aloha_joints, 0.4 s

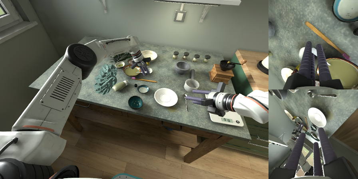R joints 158 26 0 133 103 -23 -73, 558 -160 170, 51 57 -64, -28 -60 -75, 45. L joints 96 16 52 42 -10 -74 80, 813 113 46, 4 -45 -89, -77 56 -31, 18. Torso joints 754. Camera 132 20 649, 63 17 -76, 26 -96 0
[1.679, 0.274, 0.912, 0.727, -0.172, -1.295, 1.392, 0.15, 2.750, 0.460, 0.001, 2.319, 1.801, -0.394, -1.273, 0.38, 0.754]

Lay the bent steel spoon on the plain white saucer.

[1.695, 0.285, 0.896, 0.759, -0.195, -1.264, 1.387, 0.12, 2.751, 0.460, 0.001, 2.319, 1.801, -0.394, -1.273, 0.38, 0.754]
